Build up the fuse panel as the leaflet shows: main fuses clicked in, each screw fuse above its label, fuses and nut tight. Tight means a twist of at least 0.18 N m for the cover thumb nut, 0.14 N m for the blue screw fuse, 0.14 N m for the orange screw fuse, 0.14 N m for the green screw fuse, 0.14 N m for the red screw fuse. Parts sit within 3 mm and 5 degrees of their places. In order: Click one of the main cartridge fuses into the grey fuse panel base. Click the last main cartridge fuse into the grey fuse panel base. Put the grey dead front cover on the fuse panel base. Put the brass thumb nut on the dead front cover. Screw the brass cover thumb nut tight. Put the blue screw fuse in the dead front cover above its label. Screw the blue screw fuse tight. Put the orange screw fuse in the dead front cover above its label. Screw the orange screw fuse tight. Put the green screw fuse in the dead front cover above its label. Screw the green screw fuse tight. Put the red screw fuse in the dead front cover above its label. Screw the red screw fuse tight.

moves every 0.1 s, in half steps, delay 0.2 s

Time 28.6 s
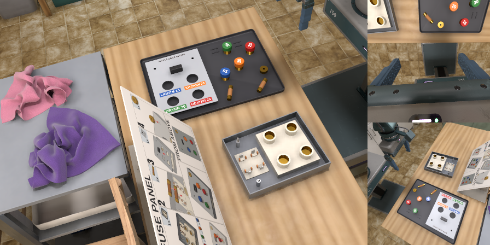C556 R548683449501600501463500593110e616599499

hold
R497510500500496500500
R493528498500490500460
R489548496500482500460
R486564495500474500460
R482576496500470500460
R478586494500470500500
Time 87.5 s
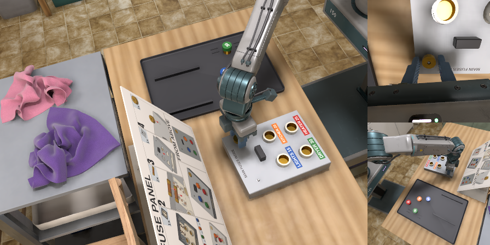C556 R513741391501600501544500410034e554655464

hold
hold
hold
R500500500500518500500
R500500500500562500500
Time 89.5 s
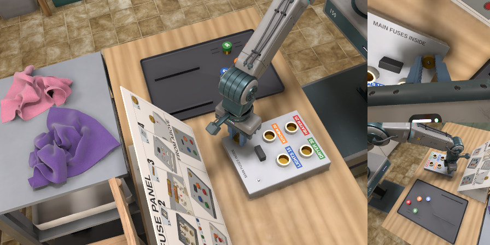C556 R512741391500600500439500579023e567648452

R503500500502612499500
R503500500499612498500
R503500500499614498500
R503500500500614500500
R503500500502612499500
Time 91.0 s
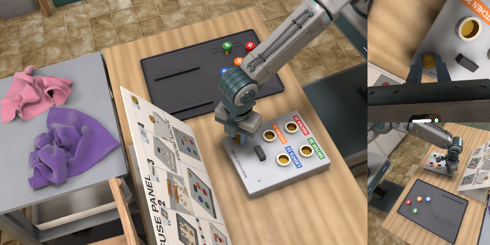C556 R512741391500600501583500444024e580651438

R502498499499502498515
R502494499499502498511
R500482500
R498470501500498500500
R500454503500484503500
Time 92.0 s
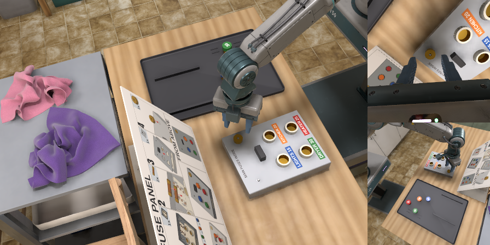C556 R512726396500600500598500479047e581641444

R494492573500420500500
R492498575500420500500
R492504575500420500500
R492508575500420500500
R494512573501420502500
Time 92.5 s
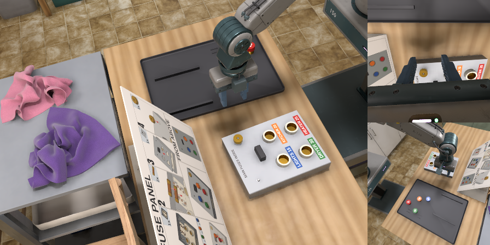C556 R510723416500600500586500550047e579629458

R493516572501420502500
R493518572500420500500
R493520572502422499500
R493524572502422499500
R493526569500422500500
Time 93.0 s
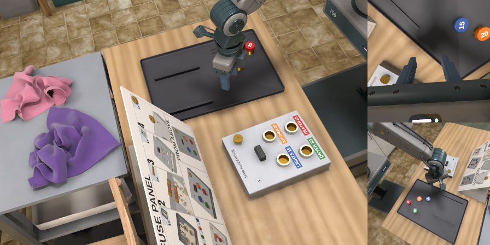C556 R508728436500600500529500596047e575624471

R493526566500428500500
R494528561500438500500
R494526548500452500500
R496522537500466500500
R500512520500482500500
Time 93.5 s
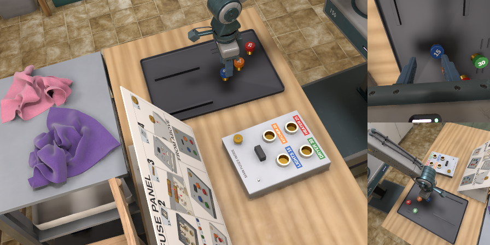C556 R507735452501600500468500595047e570623483

R501504507
hold
hold
R497520500e488510501
R495538497e478520497
R495540497
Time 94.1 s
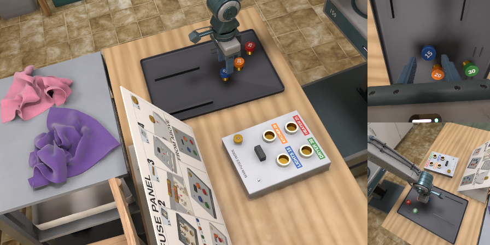C556 R506737455501600500461500592047e568624485

R499530498
R501516502
R501506502
hold
R500498500500500500460
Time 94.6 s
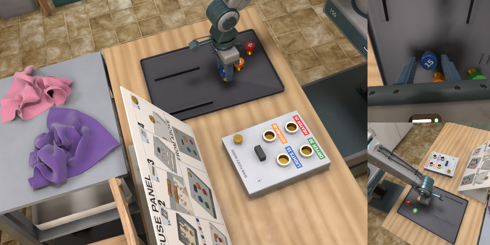C556 R506745454501600500461500592047e565627484

R500500500500500500460
R500500500500500500469
hold
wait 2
R500488500
R500476500
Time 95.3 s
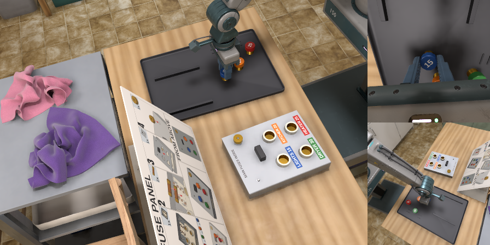C556 R506745454501600500461500592030e565627484

R500462500
R502454499500498500500
R504446492500484500500
R508446484500468500500
R513454472500450500500
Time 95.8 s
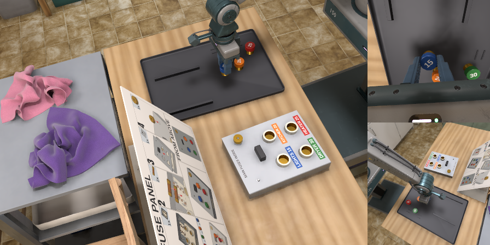C556 R506736454501600500459500591030e569623485

R519462460500434500500
R520470451500428500500
R522476450500426500500
R523480449500426500500
R525484447500426500500
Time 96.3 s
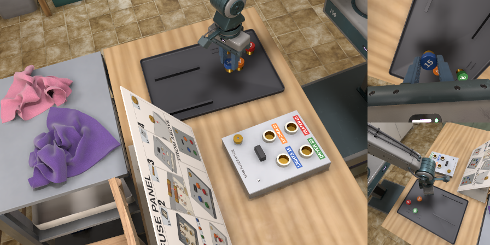C556 R510725444501600500417500556030e572620486

R524486446500426500500
R524488446500426500500
R524492446500426500500
R525494445498428501500
R525494445498428501500
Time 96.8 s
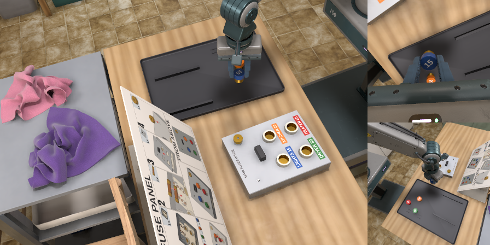C556 R517721430501600501401501489030e571621484

R525494445500426500500
R525498445500426500500
R525500445500426500500
R525500445498426501500
R525500445498426501500
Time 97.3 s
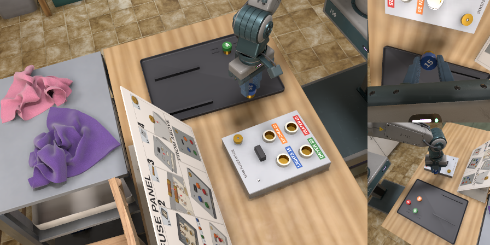C556 R524720415501600501431501428030e568625480

R524502446500426500500
R524504446500426500500
R525508445500426500500
R524508446498426501500
R524510446498426501500
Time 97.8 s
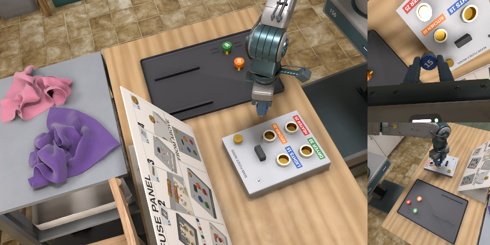C556 R530721400501600501494501400030e565632474

R524512446500428500500
R524514446500428500500
R522516447498428501500
R523518452498432501500
R521520456500442500500
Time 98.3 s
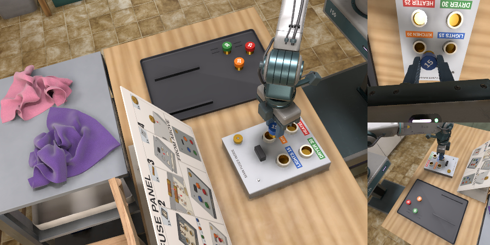C556 R536724385501600501559500420030e562642464

R517520464500456500500
R512516473500468500500
R506508485498484501500
R502504496
R498500501500500500500
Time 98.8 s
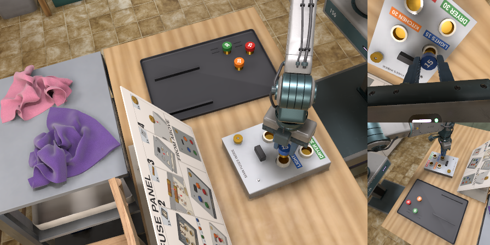C556 R541729375500600501588500452030e562649458

hold
R500500500
R501502502
R500514500
R499526498
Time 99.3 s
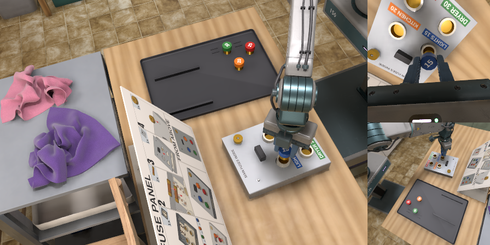C556 R541730375500600500588500453030e562649458

R499526498
R500518500
R501514502
R501514502
hold
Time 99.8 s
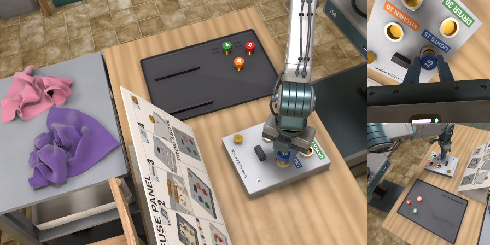C556 R541735375500600501588500453030e561651457

hold
R499504498500548500500e503500495
R499504498500598500500
R499504498500618500500
R500504500500622500500
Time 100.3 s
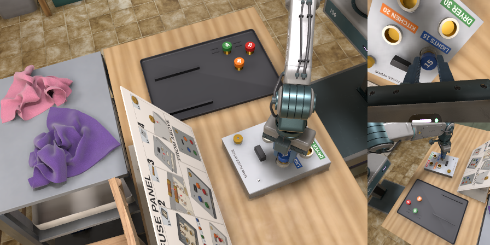C556 R541736375500600501574500433030e562651456

R500504500500622500500
R500504500500622500500
R500504500500622500500
R500502500500620500500
R500502500500620500500
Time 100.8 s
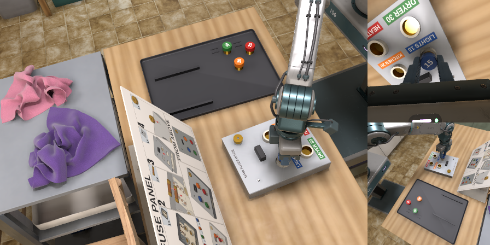C556 R541736375500600501472501404030e568646452

R500502500500622500500
R500502500500620500500
R500502500500620500500e519494488
R500502500500620500500
R500502500500620500500
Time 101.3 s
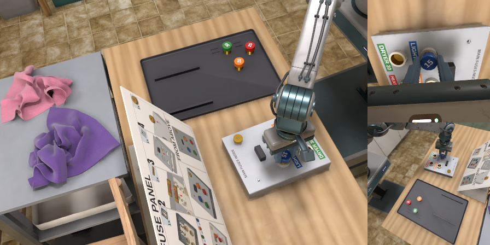C556 R541736375500600501401500484030e575643448

R500502500500620500500
R500502500500620500500
R500502500500618500500
R500502500500618500500
R500502500500620500500
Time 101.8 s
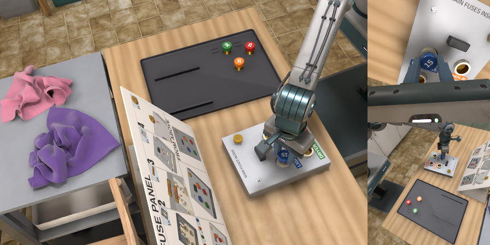C556 R541737375500600501443499582030e581642444

R500502500500620500500
R500502500500620500500
R502502499500620500500
R502502499500620500500
R502502499500620500500
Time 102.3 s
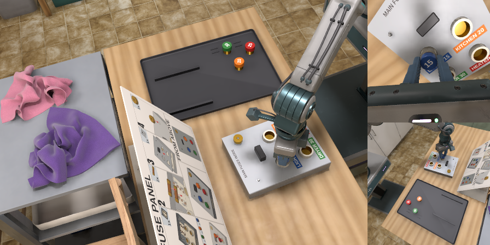C556 R541737375501600501550499587030e589642439

R500502500500618500500
R500502500500618500500
R500502500500620500500
R499502498500612500500
R499500498500570500500
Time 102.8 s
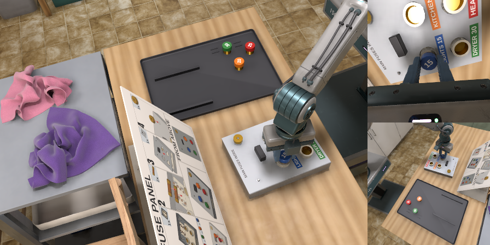C556 R541737375500600501600500493030e596643434

hold
hold
R499500498500500500500
hold
hold
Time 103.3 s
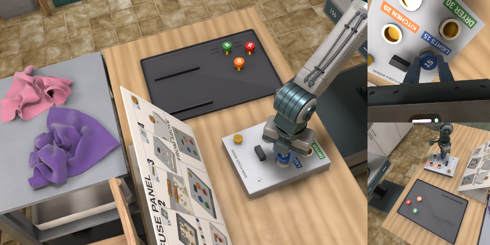C556 R541737375500600501588500453030e598644433

R499500498500498500515
R499500498500498500510
hold
hold
R501500502500490500500
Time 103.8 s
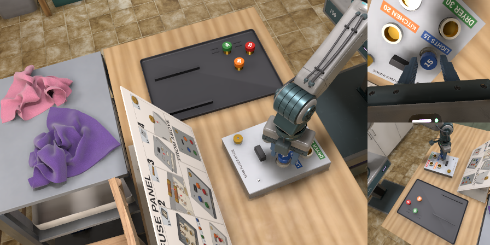C556 R541737374500600501588500452040e597644433

R501500502500450500500
R500500500500406500500
R498500501500384500500
R500500500500380500500
R500500500500382500500
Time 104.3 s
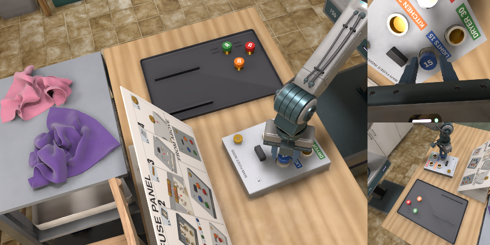C556 R541737375500600501600500498040e594643435

R500498500500382500500
R500498500500380500500
R500500500500380500500
R498500501500380500500
R500500500500382500500
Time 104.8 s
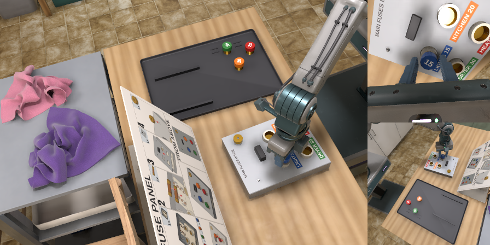C556 R541737374500600501545499589040e587642440

R501500502500382500500
R501500502502380499500
R500500500502380499500
R500500500500382500500
R500500500500382500500
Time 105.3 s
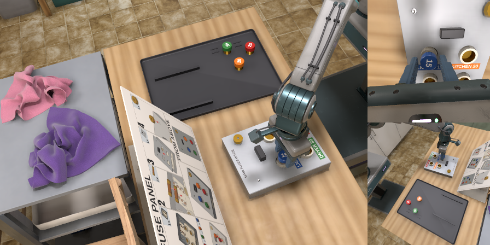C556 R541737375500600501439499579040e580642444

R498500501500380500500
R498500501500380500500
R501500502500382500500
R500500500500382500500
R500500500500380500500e471514518
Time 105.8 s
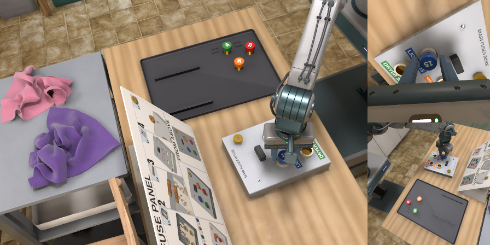C556 R541737375500600501402500479040e573644449

R500500500500380500500
R500500500500382500500
R500500500500382500500
R500500500500380500500
R500500500500380500500
